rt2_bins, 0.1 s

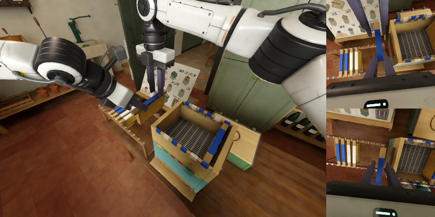R 528 28 385, 0 0 -100, -64 -77 0, 35. L 462 81 362, 44 -37 -82, -64 -77 0, 19. Base. Camera 152 0 649, 72 0 -69, 0 -100 0

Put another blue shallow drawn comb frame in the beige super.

0 128 128 126 128 128 128 185 128 128 128 128 128 128 255 128 128 128
